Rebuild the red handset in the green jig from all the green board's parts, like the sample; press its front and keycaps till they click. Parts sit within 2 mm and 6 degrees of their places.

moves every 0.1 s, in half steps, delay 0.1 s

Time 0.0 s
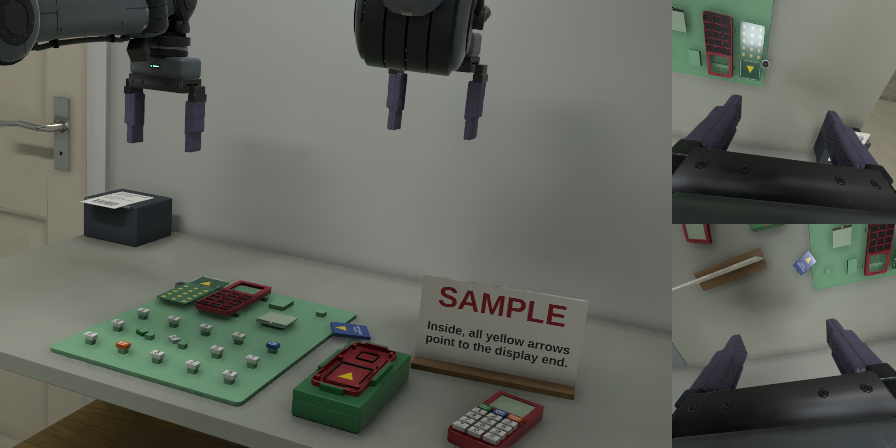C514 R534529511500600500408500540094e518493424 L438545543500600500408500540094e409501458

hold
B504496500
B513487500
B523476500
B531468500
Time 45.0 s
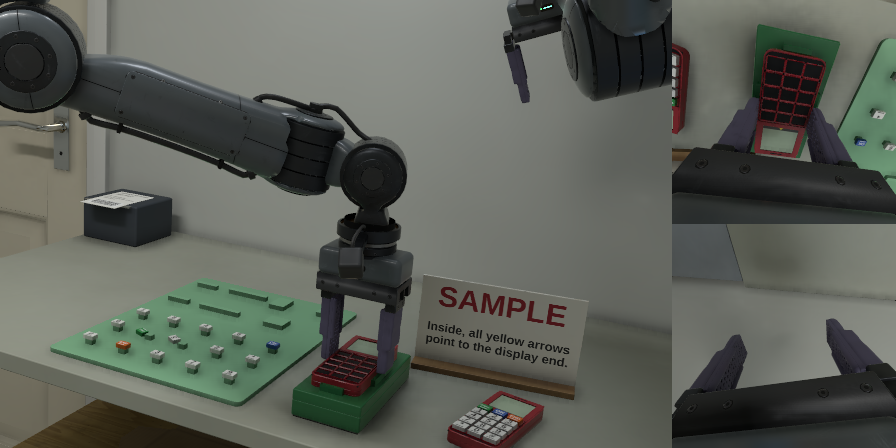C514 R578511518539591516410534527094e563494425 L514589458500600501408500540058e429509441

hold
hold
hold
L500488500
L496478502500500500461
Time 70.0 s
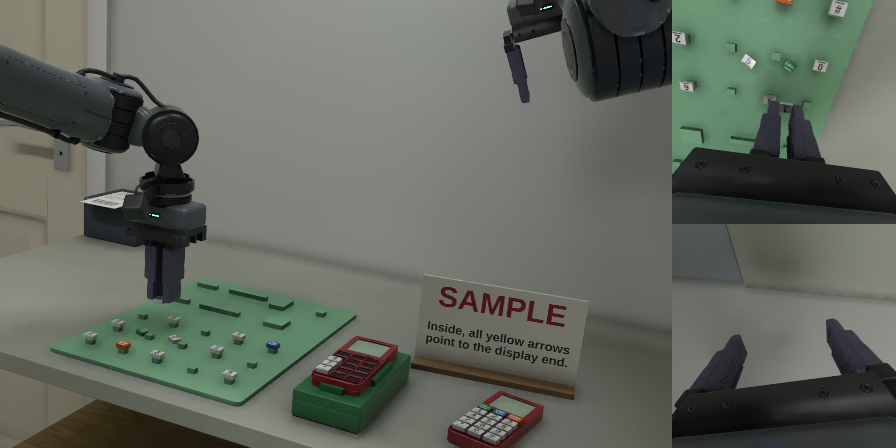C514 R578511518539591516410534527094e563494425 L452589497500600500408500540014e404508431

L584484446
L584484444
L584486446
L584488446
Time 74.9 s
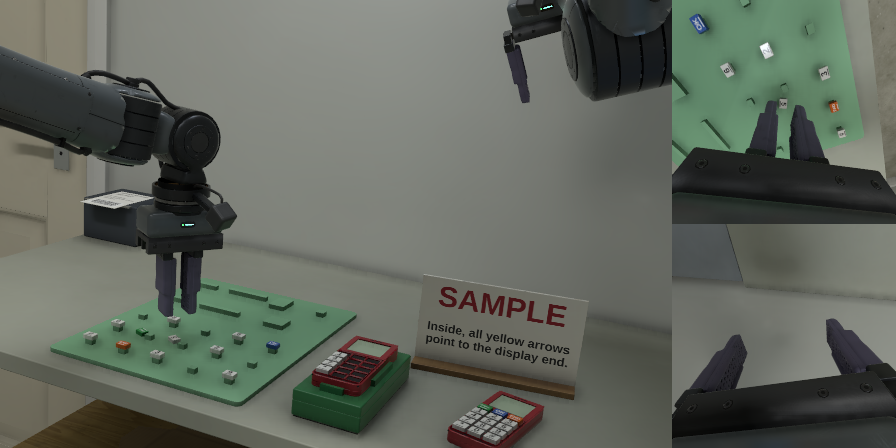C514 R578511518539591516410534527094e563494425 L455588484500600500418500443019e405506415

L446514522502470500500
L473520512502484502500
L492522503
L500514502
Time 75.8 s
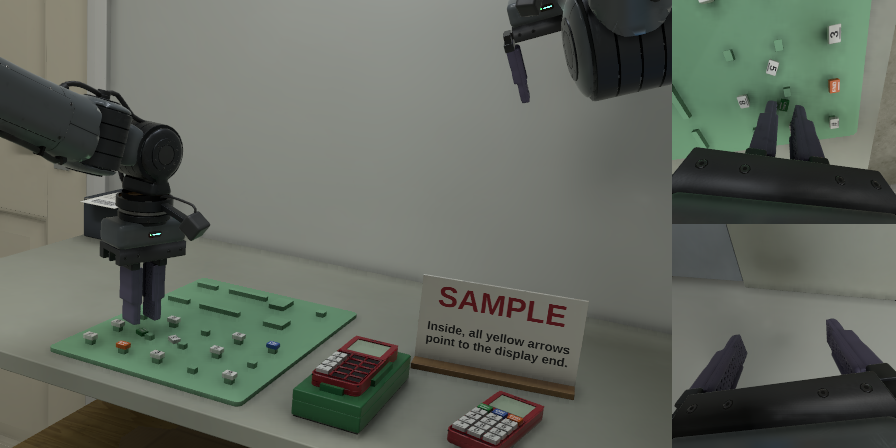C514 R578511518539591516410534527094e563494425 L445593488499600500430500429019e407506413

L500520500
L502518500
L500512500
L500506500500500498500
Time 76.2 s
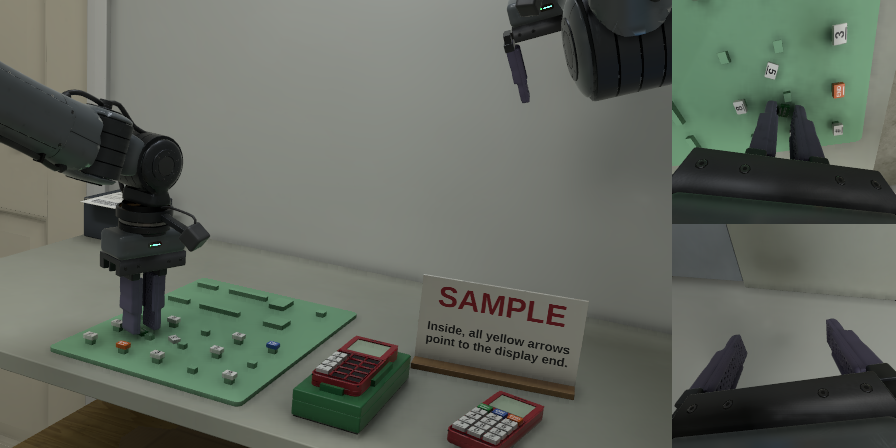C514 R578511518539591516410534527094e563494425 L445596488499600500430500429019e407506414

hold
hold
hold
L500500500500500500488
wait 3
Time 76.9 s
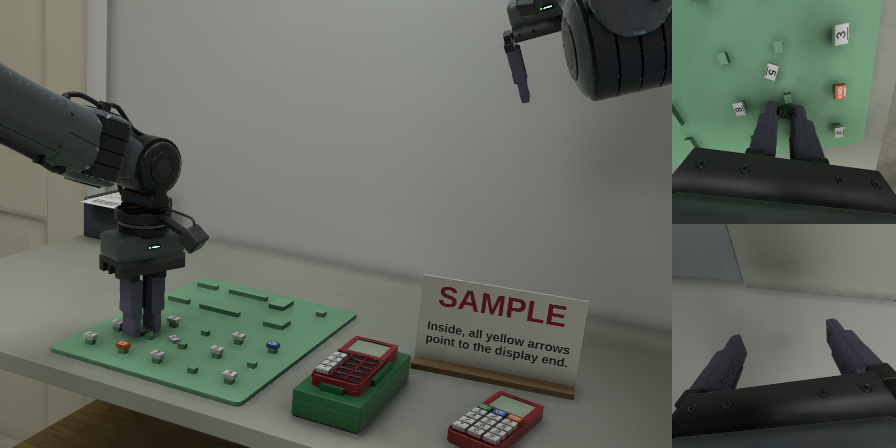C514 R578511518539591516410534527094e563494425 L445597488500600500430500429019e407506414

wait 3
L500500500500500500496
hold
hold
L500486500
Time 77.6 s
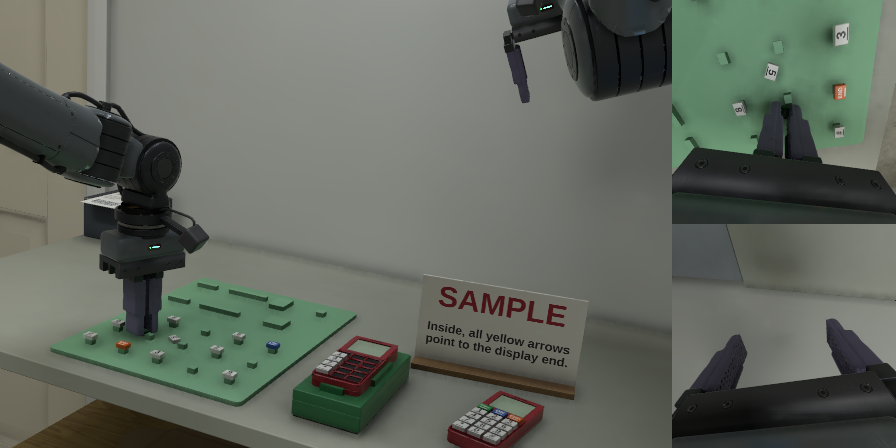C514 R578511518539591516410534527094e563494425 L445597488500600500430500429010e407506414

L502474498500504500500
L514476495500518500500
L529480488500536500500
L543482483500554500500
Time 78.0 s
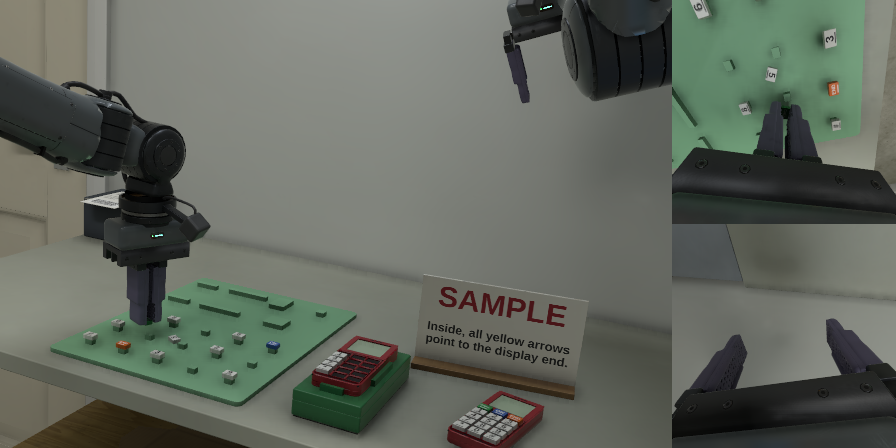C514 R578511518539591516410534527094e563494425 L447592487500600500423500436010e407506413

L552482479498566500500
L556482478498570500500
L558482476500570500500
L558484476500568500500
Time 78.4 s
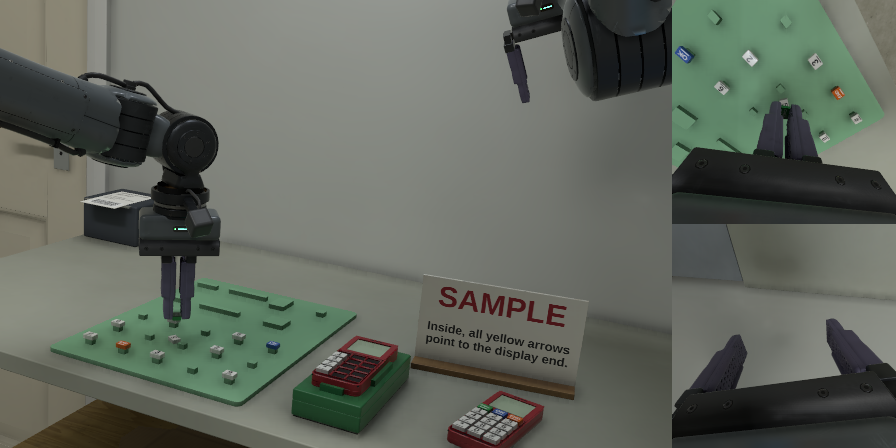C514 R578511518539591516410534527094e563494425 L459588482500600500402500481010e403506417

L558486478500568500500
L560488476498570500500
L558490476498570500500
L560490476500568498500
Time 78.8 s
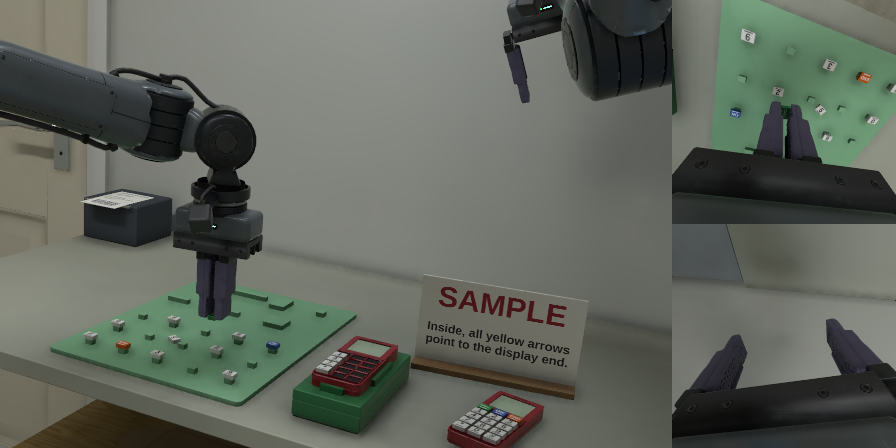C514 R578511518539591516410534527094e563494425 L472585477500600500406500534010e402507426

L558490476500568500500e525506542
L558490476498570500500e533506540
L560492478498570500500e540506535
L560494474498568500500
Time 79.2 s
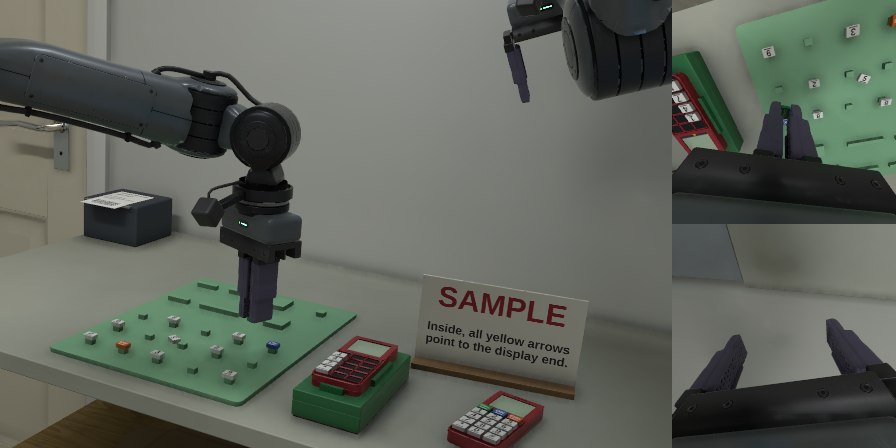C514 R578511518539591516410534527094e563494425 L485583472500600500437500578010e407509435

L560494474500568500500
L560492476500570500500
L558494478500570500500
L560496476498570500500
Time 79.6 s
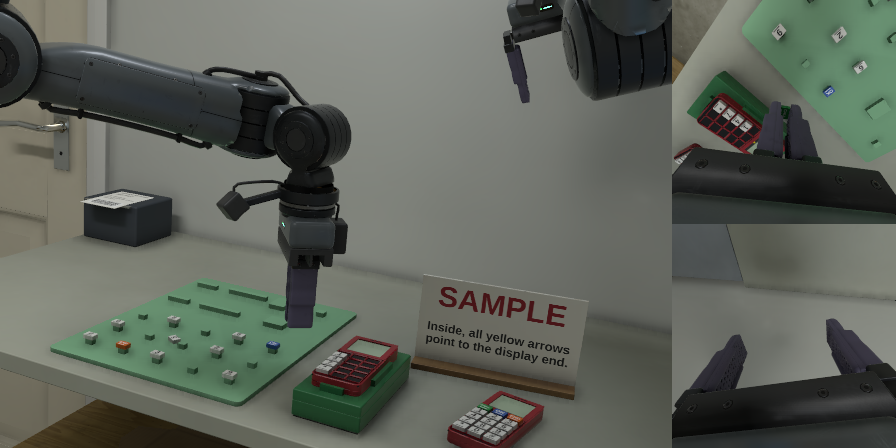C514 R578511518539591516410534527094e563494425 L498582466500600500486500599010e417509442

L558498476498566500500
L548498479500554500500
L533502486500540500500
L517514493500526500500
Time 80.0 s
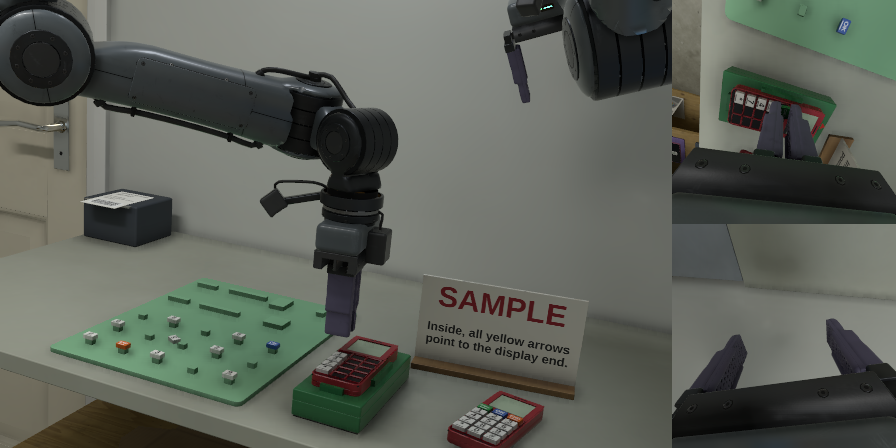C514 R578511518539591516410534527094e563494425 L509581461500600500531500595010e429508449

L506522498500514500500
L500516502
hold
L498500500
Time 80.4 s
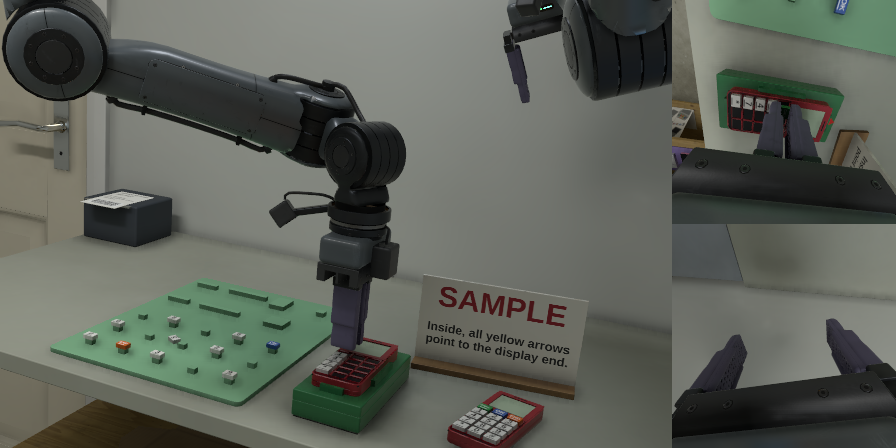C514 R578511518539591516410534527094e563494425 L511585461499600500540500592010e431507454

hold
hold
hold
L500506500
L500510500498500498500
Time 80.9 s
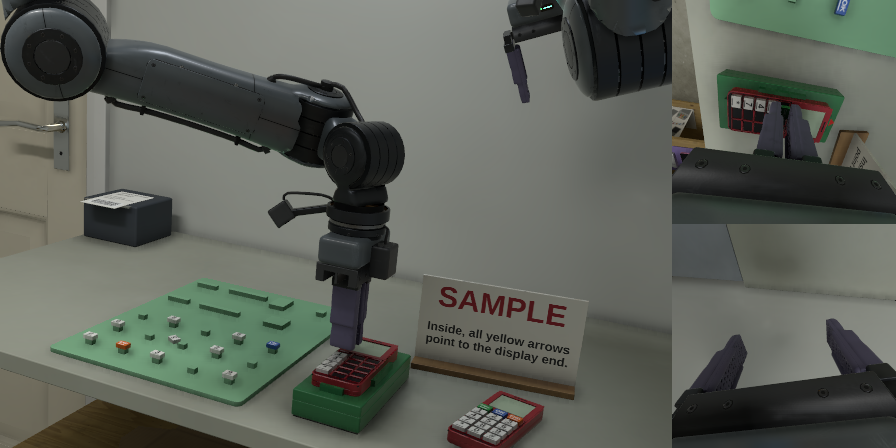C514 R578511518539591516410534527094e563494425 L510585461500600500540500592010e431507454

L500508500
L500504500500500500510
L502502498500500500505
hold
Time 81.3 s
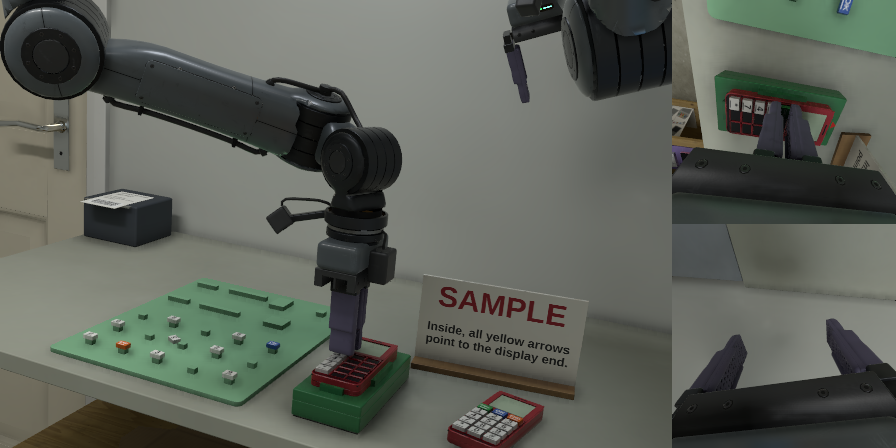C514 R578511518539591516410534527094e563494425 L510586461500600500540500592010e430507455

hold
hold
hold
hold
L500496500
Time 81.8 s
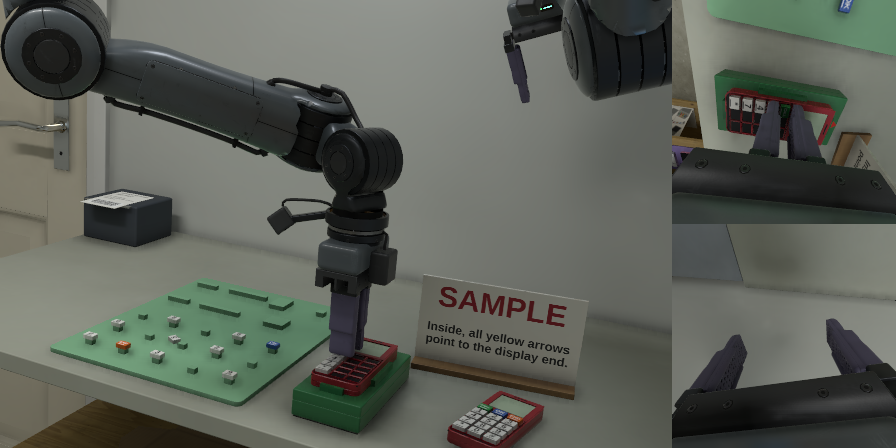C514 R578511518539591516410534527094e563494425 L510586461500600499540500592015e430507455

L500492502
L503494510
L507498517
L507504513
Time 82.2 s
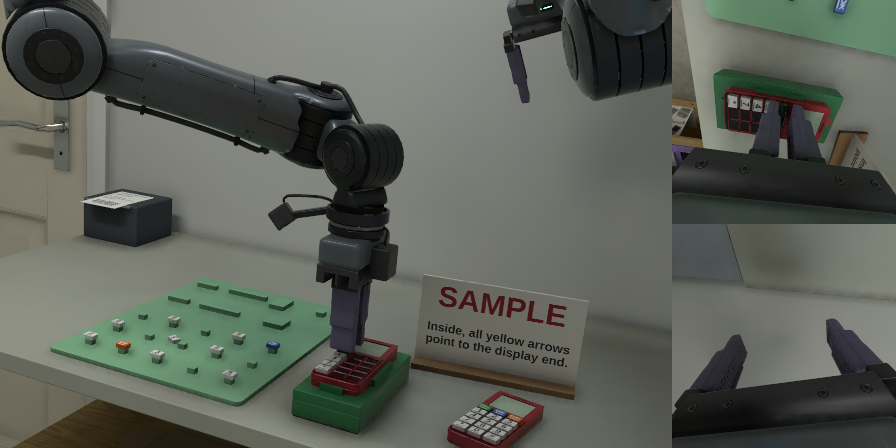C514 R578511518539591516410534527094e563494425 L511585462500600499540500592015e431507455

L502508504
L500510500
L500510502
L498512500
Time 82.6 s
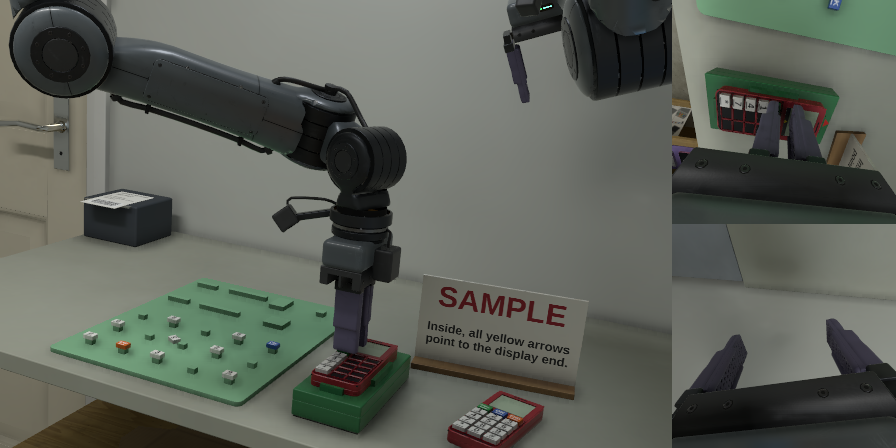C514 R578511518539591516410534527094e563494425 L512586463500600499540500592015e432506456

hold
hold
L500494500
L496480502502498500509
L474480506502486500500
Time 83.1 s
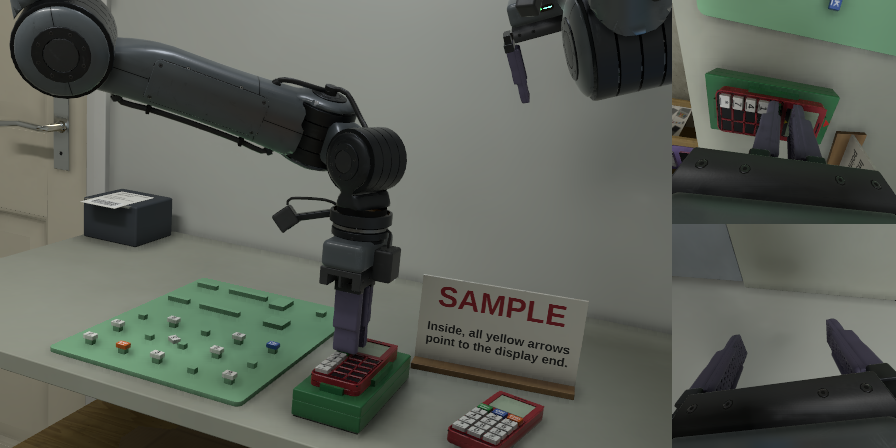C514 R578511518539591516410534527094e563494425 L512586463500600499540501592015e432506456

L445490510500470500500
L419498515500456500500
L406502520500446500500e416506466
L402504519500442500500e416500464
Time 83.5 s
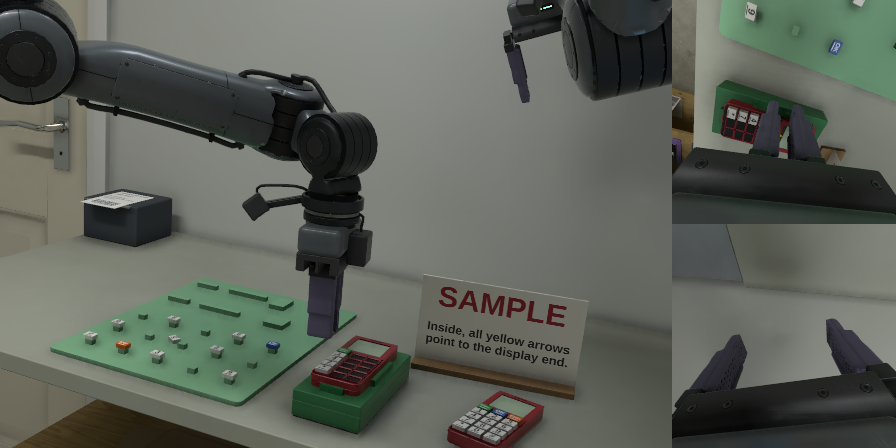C514 R578511518539591516410534527094e563494425 L501583465500600500520500598015e422508449

L402502519500442500500e419496458
L400504519500444500500
L400506521500444502500
L400506519500444502500
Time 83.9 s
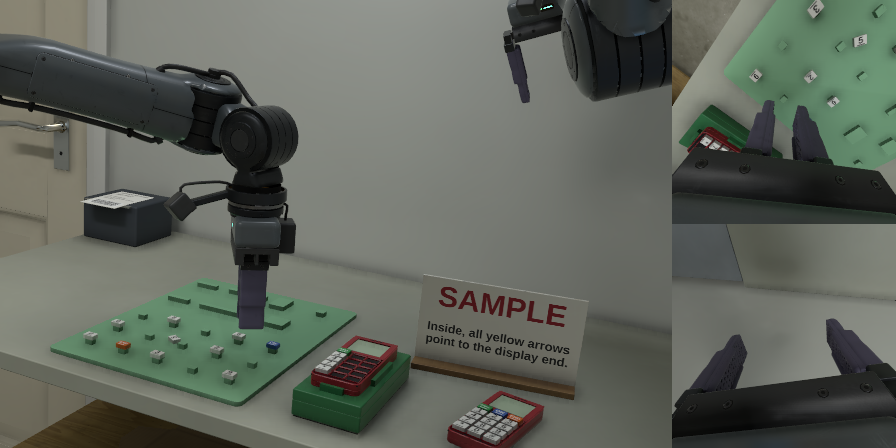C514 R578511518539591516410534527094e563494425 L479584470501600500476501597024e403508441

L403506517500444500500
L400508519500444500500
L402508521500442500500
L402510519500444500500
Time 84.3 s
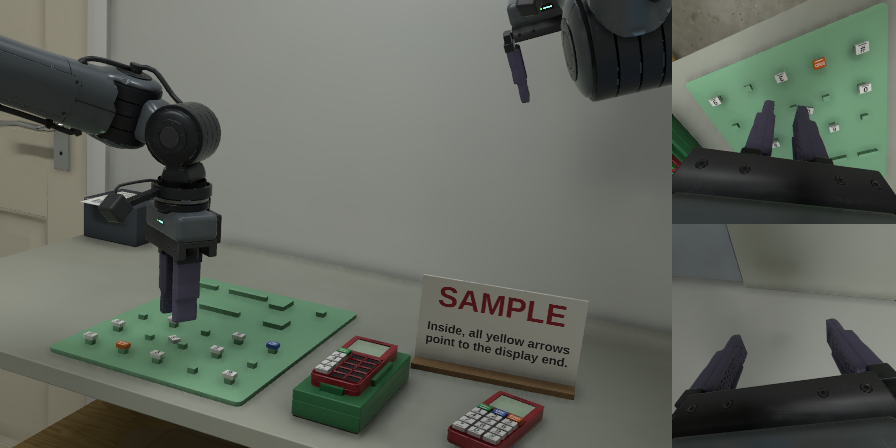C514 R578511518539591516410534527094e563494425 L457585474500600499437501578024e390504430

L405510518502446500500e464478463
L421510515502454502500e474482474
L443510512500468502500
L474518506500484500500
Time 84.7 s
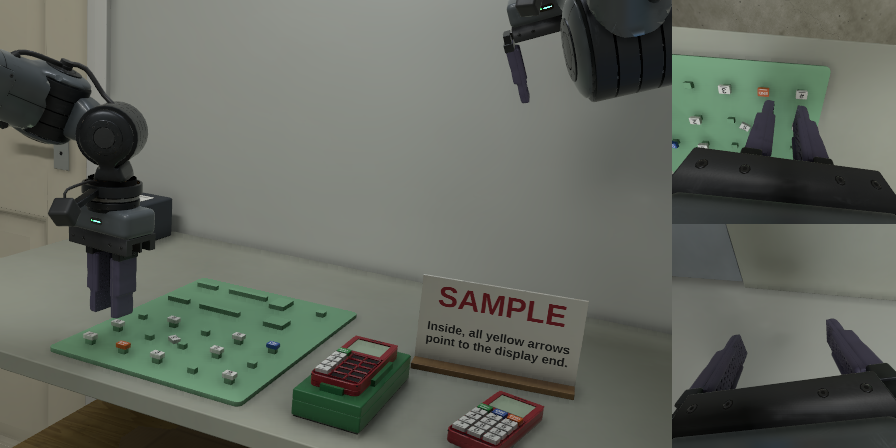C514 R578511518539591516410534527094e563494425 L436587478500600500411500547024e383499421

L492522501
L500514500
L502504500500500500500
hold
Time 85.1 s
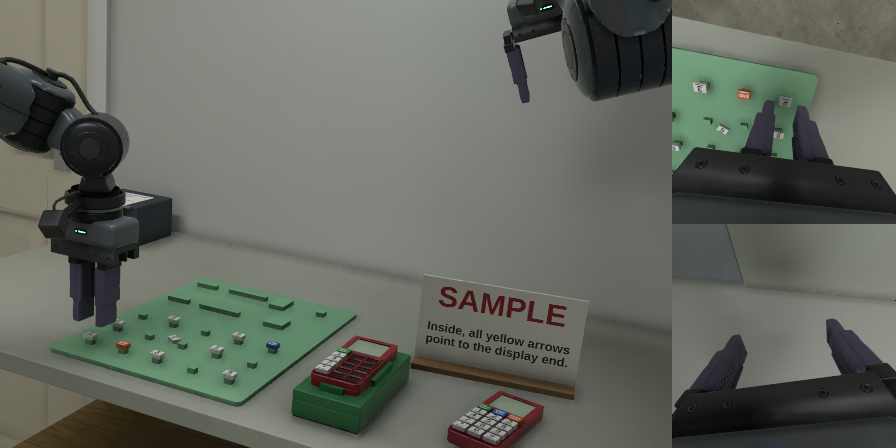C514 R578511518539591516410534527094e563494425 L433591479500600500408500540024e381498422

hold
L500512500
L500522502500498500500
L500520502
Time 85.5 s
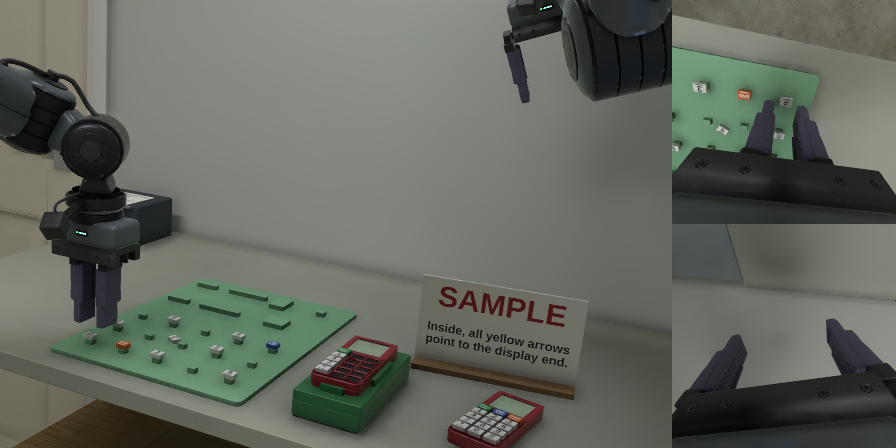C514 R578511518539591516410534527094e563494425 L433592479500600500408500540024e381499422

L500512500
L498506500
hold
hold
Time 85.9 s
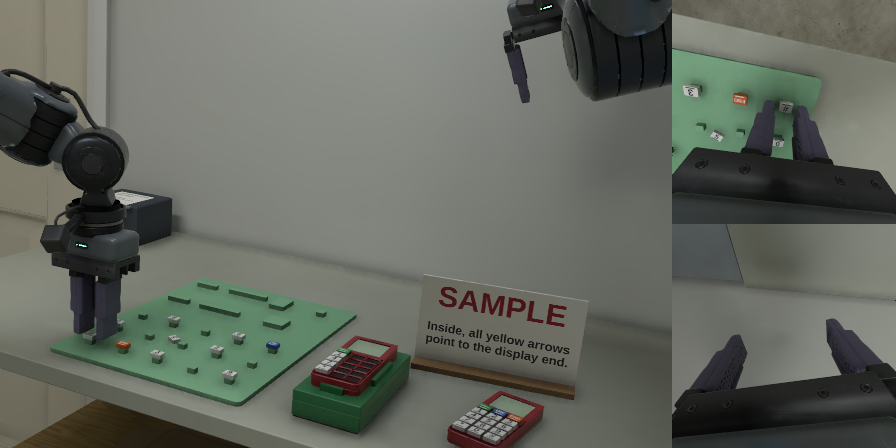C514 R578511518539591516410534527094e563494425 L433595479500600500408500539024e381499423

L500500500500500500485
hold
hold
hold
hold
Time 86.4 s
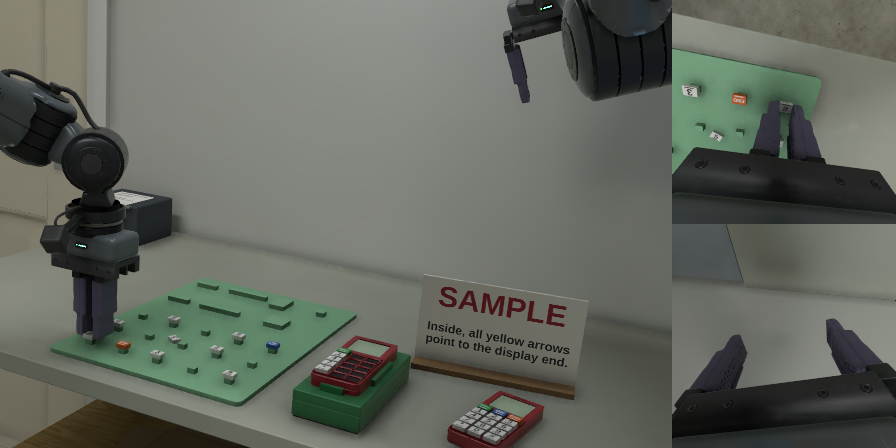C514 R578511518539591516410534527094e563494425 L433595479500600500408500539014e381499423

hold
L500498498500500500494
L500486498
L504474498
L527474490
L554478480
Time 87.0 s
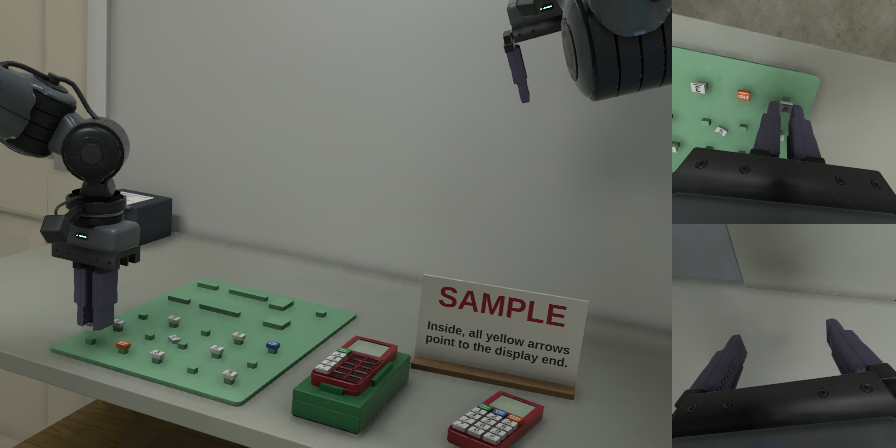C514 R578511518539591516410534527094e563494425 L434591479500600500408500539014e381499422

L578480469
L593480464
L601480459500502500500
L601482459
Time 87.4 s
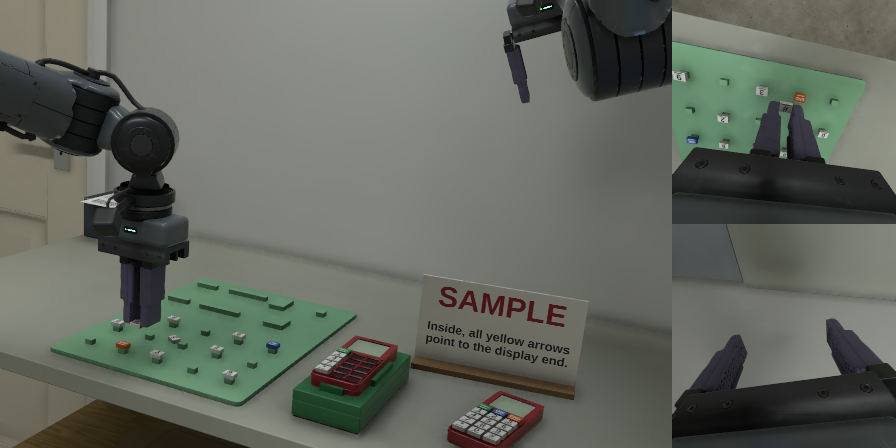C514 R578511518539591516410534527094e563494425 L452587472500600500408500539014e387501420

L603484459
L603486459
L601488459
L601490459
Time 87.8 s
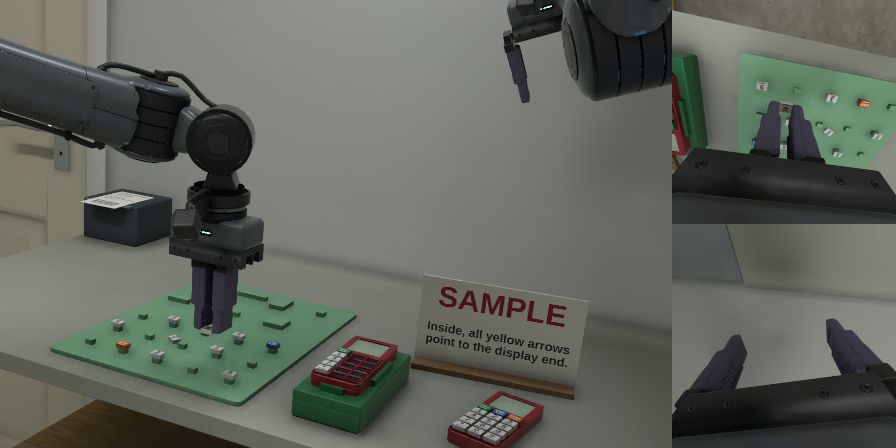C514 R578511518539591516410534527094e563494425 L474584462500600500408500540014e395505425

L603492459
L603492459
L601494459
L599496461
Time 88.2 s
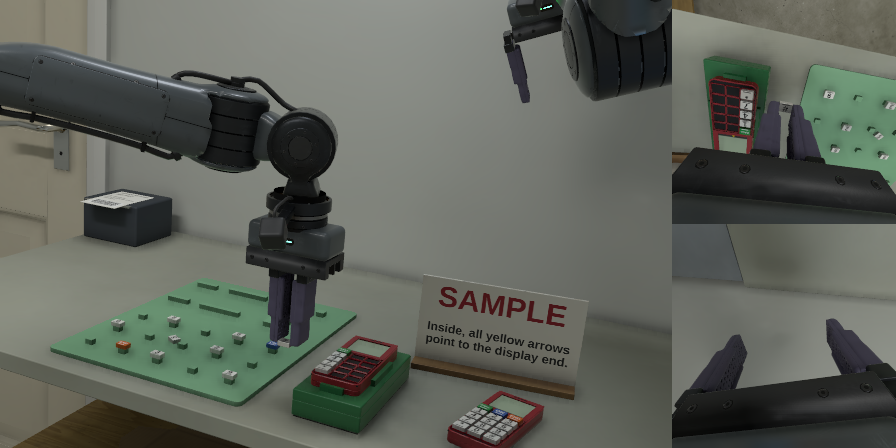C514 R578511518539591516410534527094e563494425 L497582453500600500408500540014e409509432

L582498468
L560502476
L529512488
L508522497
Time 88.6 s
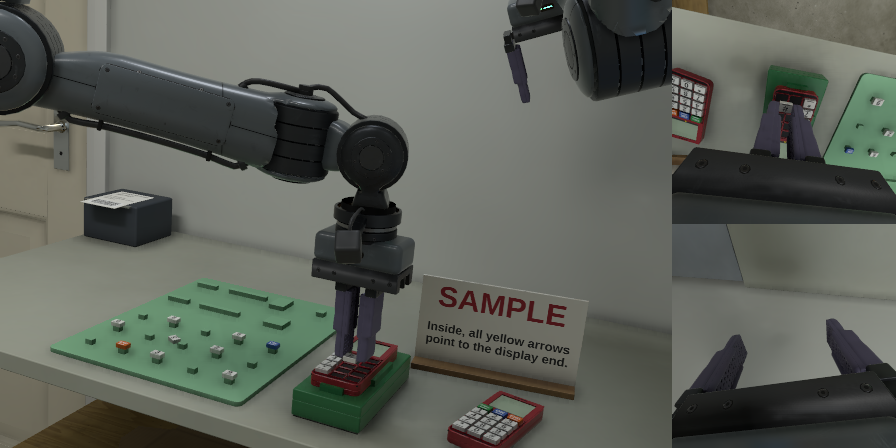C514 R578511518539591516410534527094e563494425 L513582447500600500408500540014e425510436

L500516500
hold
L498500500500502500500
hold
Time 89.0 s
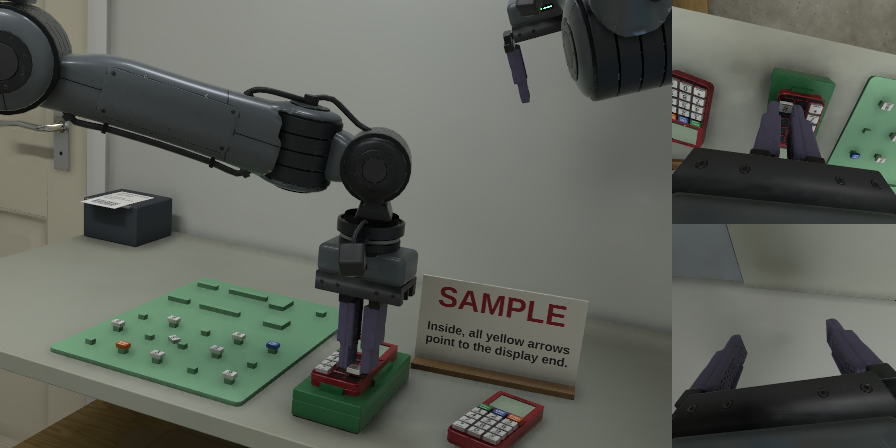C514 R578511518539591516410534527094e563494425 L514585446500600500408500540014e426510436

hold
L500506500
L500510500
L500512500
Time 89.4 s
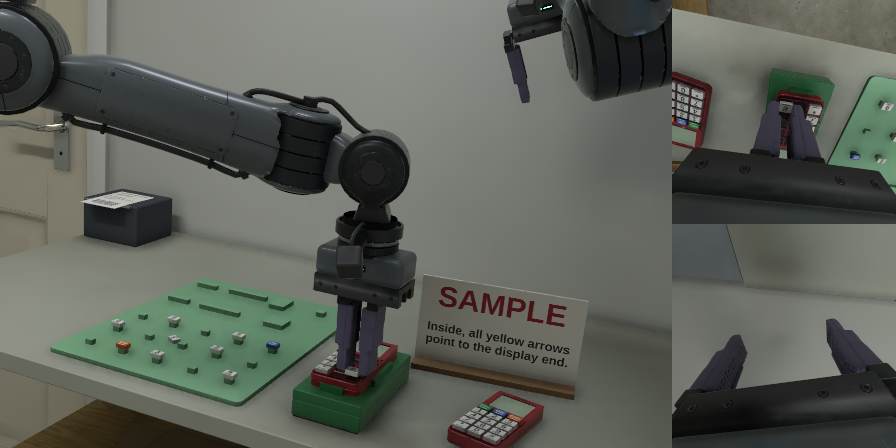C514 R578511518539591516410534527094e563494425 L513586447500600500409500541014e426510436

L500512500
L500510500
L500512500
hold
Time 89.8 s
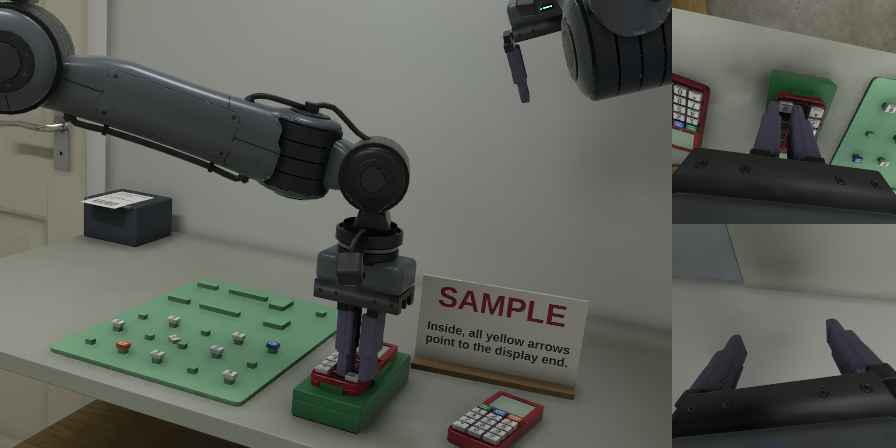C514 R578511518539591516410534527094e563494425 L513587447500600500409500541014e427510437

hold
L498504500
L498500500502500500510
L498500500502500500505
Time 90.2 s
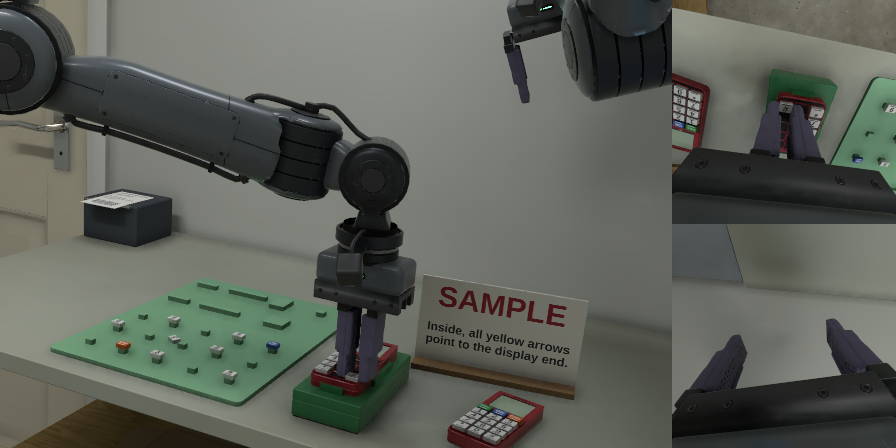C514 R578511518539591516410534527094e563494425 L513587447500600500409500541014e427510437

L500500500
hold
hold
hold
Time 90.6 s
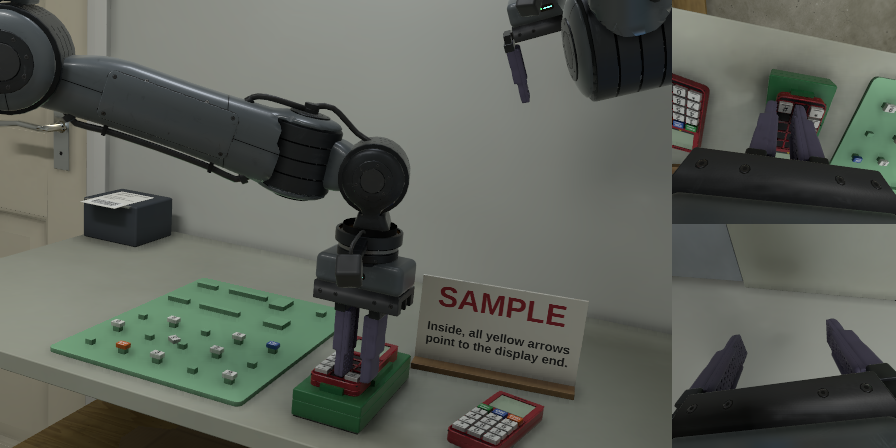C514 R578511518539591516410534527094e563494425 L513587447500600500409500541019e426510437

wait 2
L500488500
L496478502500500500505
L473484510
L445494518
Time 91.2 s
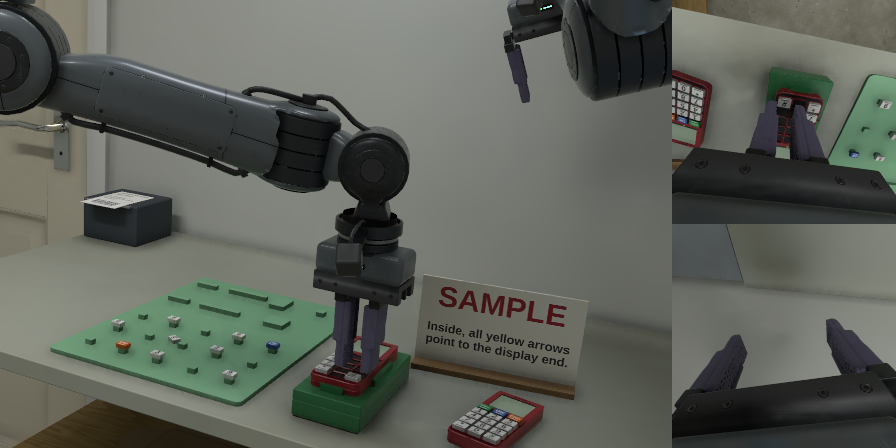C514 R578511518539591516410534527094e563494425 L512584447500600500409500541019e426510437

L420502529
L407508534500498500500e425494489
L401512537e423490489
L403514537e429486485
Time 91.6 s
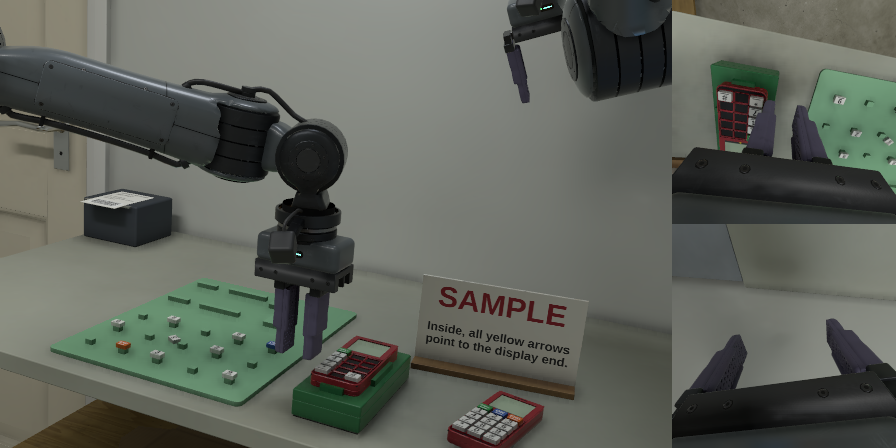C514 R578511518539591516410534527094e563494425 L494585454500600500408500540024e411509434

L422516529e447486486
L446516520e464490492
L473520510e484496503
L492522503e497500512
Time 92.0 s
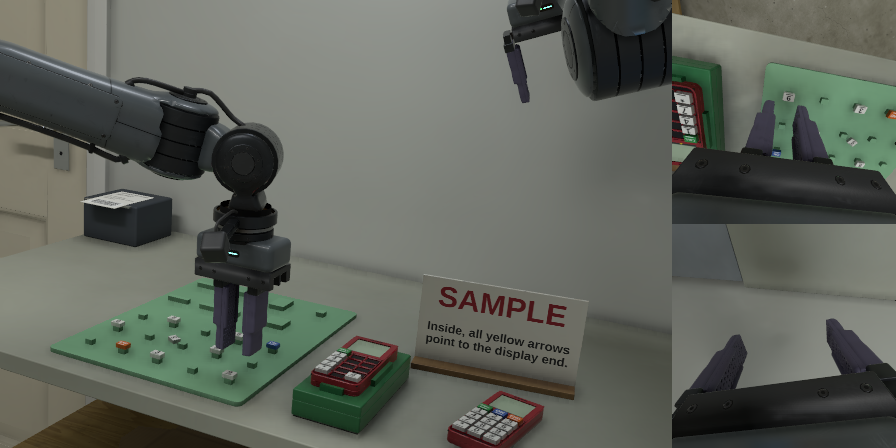C514 R578511518539591516410534527094e563494425 L479588459500600500408500540024e399507432

L500514500e501500510
Le502500504
L498502500
hold
